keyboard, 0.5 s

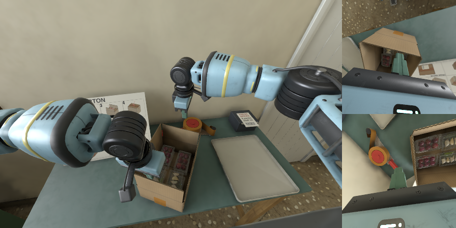R 60 394 461, 9 99 12, -31 14 -94, 0. L -61 411 208, 12 99 12, -94 7 32, 0. Base. Head -9 40. Camera 621, 0 64 76, 100 0 0

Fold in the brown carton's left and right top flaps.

L> d30 f6 s63 i6 j1
